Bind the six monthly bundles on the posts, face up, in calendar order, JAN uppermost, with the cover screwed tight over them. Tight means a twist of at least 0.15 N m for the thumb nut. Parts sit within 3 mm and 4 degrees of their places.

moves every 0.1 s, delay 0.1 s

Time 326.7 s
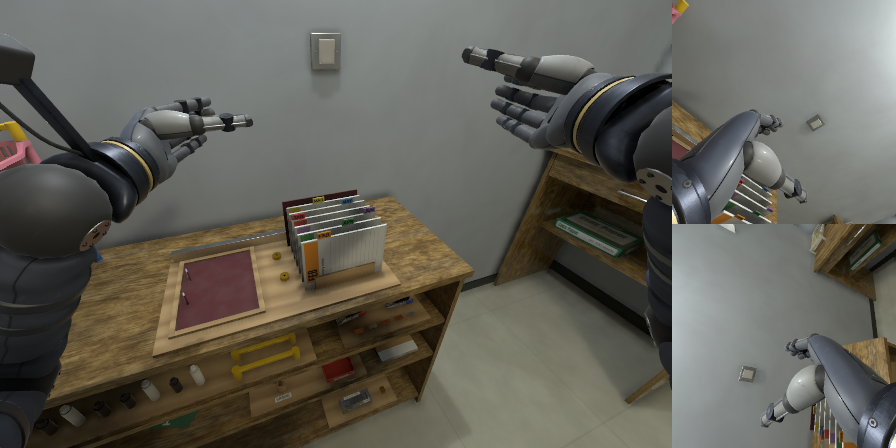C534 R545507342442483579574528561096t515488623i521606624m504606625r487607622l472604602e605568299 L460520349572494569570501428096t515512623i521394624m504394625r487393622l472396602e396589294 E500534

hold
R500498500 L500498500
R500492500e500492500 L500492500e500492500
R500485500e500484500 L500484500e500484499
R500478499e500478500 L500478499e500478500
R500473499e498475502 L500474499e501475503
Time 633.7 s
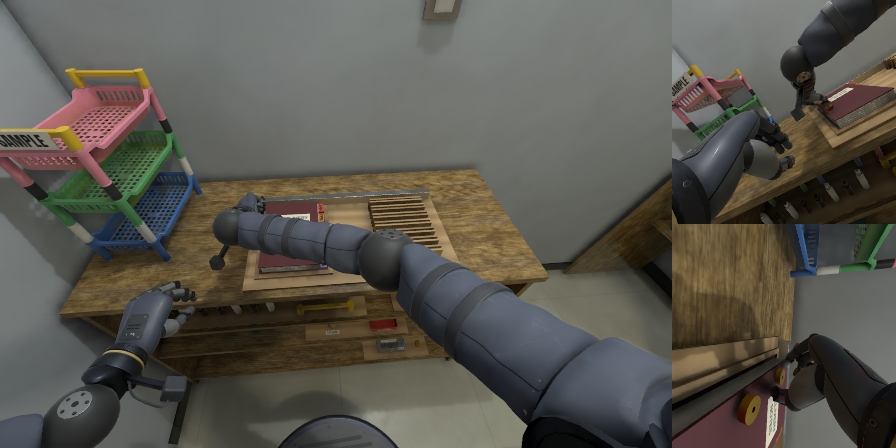C549 R452639379549572549429500571020t515523624i515571625m506544571r490541562l478540557e519587310 L426628311507582557507556418008t515465624i521442626m504442625r488441622l472439609e363573219 E492548

Rm500500502r500500502
Rr500500502
Rm500500502r500500502l501500501
R500500500500499500500
R501500499500490500500m500500501r500499501
R503500498500479500500r500499501l500499501
R505500498500470500500
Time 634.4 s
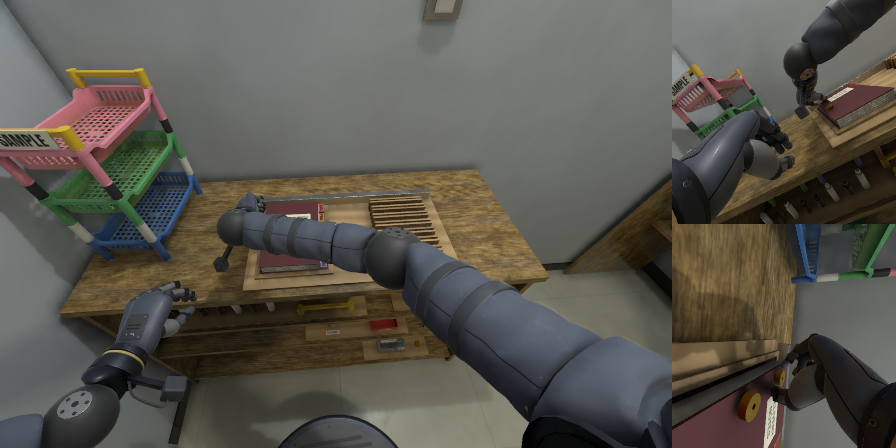C549 R452639379541572556420500559019t515523624i515570625m507544573r490541565l479540559e527588313 L426628311507582557507556418008t515465624i521442626m504442625r488441622l472439609e363573219 E492548

R506500498500464500500m500500501e553496517
R506500498500460500500e551488517
R505500498500460500500e543479516
R504500499499465501500
R503500500499472501500
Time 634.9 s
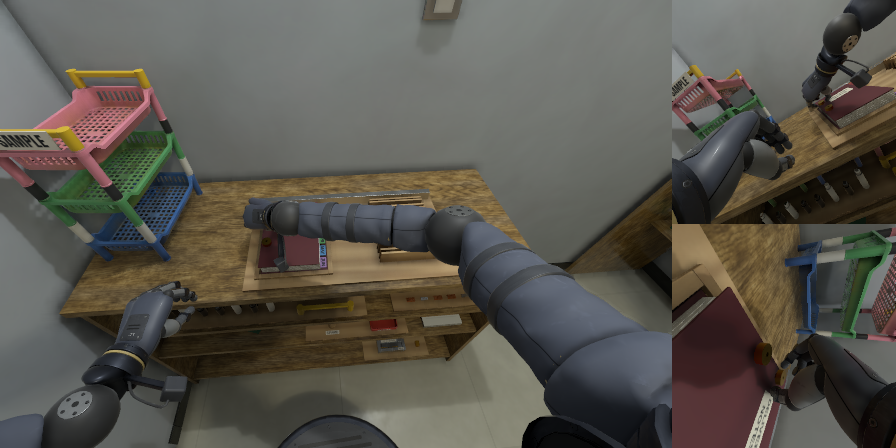C549 R452639378498572570400501496019t514523624i515570625m507544574r490540566l478539560e549581321 L426628311507582557507556418008t515465624i521442626m504442625r488441622l472439609e363573219 E492548

R503500502499480501500t501505500i500496500
R502499502500489501500t501505500
R501499502t501505500
Rt500504500i500496500
Rt500499500
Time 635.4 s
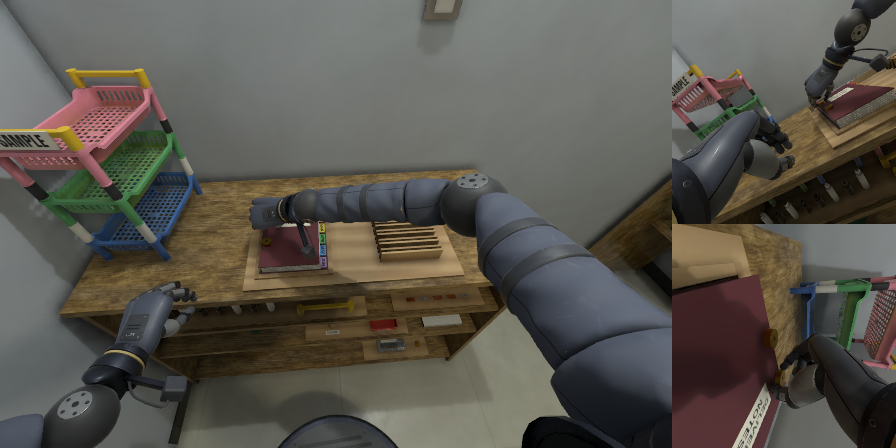C549 R452639379484572568403500477012t515528625i515566625m507544574r490540566l478539560e550571324 L426628311507582557507556418008t515465624i521442626m504442625r488441622l472439609e363573219 E492548

Ri500496500
Rt501508498i501494498m500500499
Rt502521494i503483494m500500497r500500497l501501498
Rt504531489i505474489
Rt503531488i504473488m500500497r500500497l501501497
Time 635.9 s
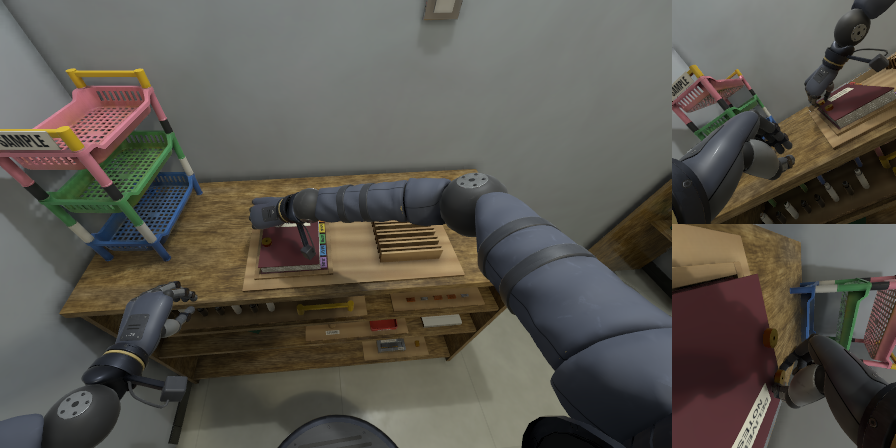C549 R452639379484572568403500477009t515530624i515563625m507544572r490540564l479540558e550571324 L426628311507582557507556418008t515465624i521442626m504442625r488441622l472439609e363573219 E492548

Ri505473488m500500497r500500497
Ri505472488m500500497l501500498
Rm500500497r500500497l500500498
Ri503473488m500500497l500500498
Rt504530488m500500497r500501497l500500498
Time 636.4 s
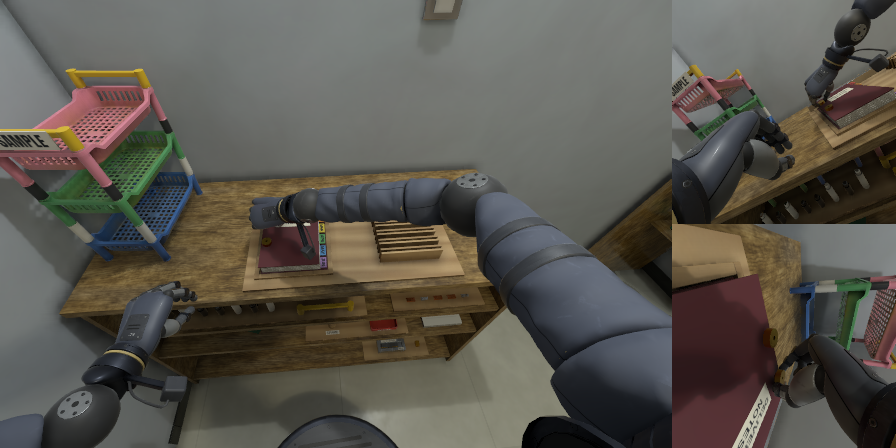C549 R452639379484572568403500477009t514530624i516563625m507544567r490540560l479540555e550571324 L426628311507582557507556418008t515465624i521442626m504442625r488441622l472439609e363573219 E492548

R499500499500503499500
R498501499500511499500m500500497r500501497l500501498
R498500499500518500500
R497500500500522500500
R497500500500523500500t506530487m500501499r500501499l500501499
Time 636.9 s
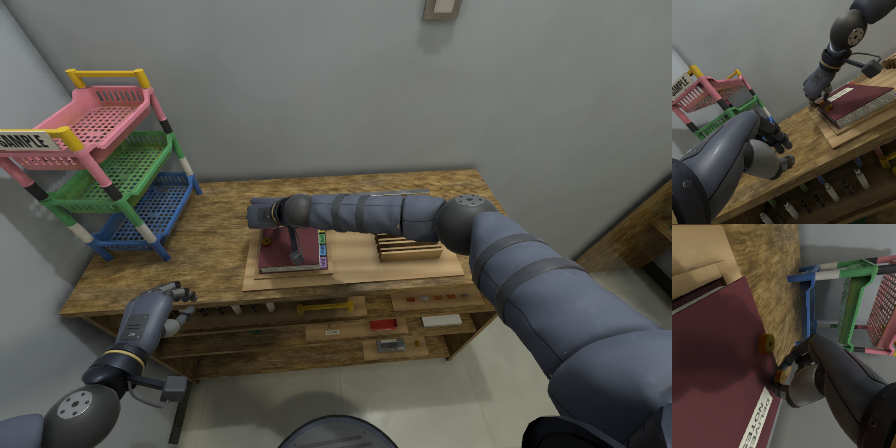C549 R452639379499572569400500499009t514530624i517562625m507544564r490541557l478541552e549583320 L426628311507582557507556418008t515465624i521442626m504442625r488441622l472439609e363573219 E492548

R497500500501523500500
R498500501501522500500
R498500501500522499500e474507493
R498500501500523499500
R498500502501523499500
